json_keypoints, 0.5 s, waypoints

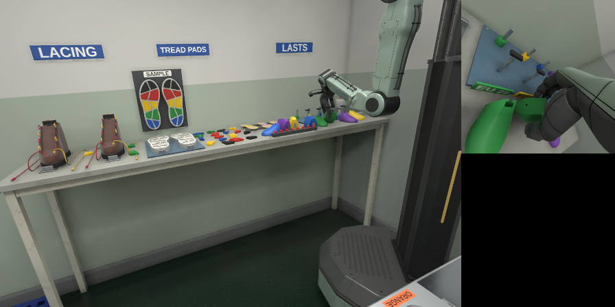R 290 -416 877, -26 -16 -95, 19 -97 11, 59, tips 19 17 149, 30 95 150, 8 95 150, -13 48 79. Base. Camera 292 1084 1111, 38 -87 -31, -92 -38 -7
{"arm": {"points": [321.3, -396.6, 991.5, 282.1, -377.1, 872.9, 297.5, -454.4, 881.6], "thumb": [18.9, 16.8, 148.6], "index": [30.4, 95.4, 150.4], "middle": [8.4, 95.0, 150.1], "ring": [-13.3, 48.2, 79.3]}, "base": [0.0, 0.0, 0.000]}

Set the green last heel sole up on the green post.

{"arm": {"points": [347.4, -391.4, 978.3, 284.5, -376.4, 869.7, 301.6, -453.4, 878.2], "thumb": [19.1, 15.3, 148.6], "index": [31.4, 95.8, 150.5], "middle": [8.4, 95.1, 150.1], "ring": [-13.3, 48.6, 78.6]}}
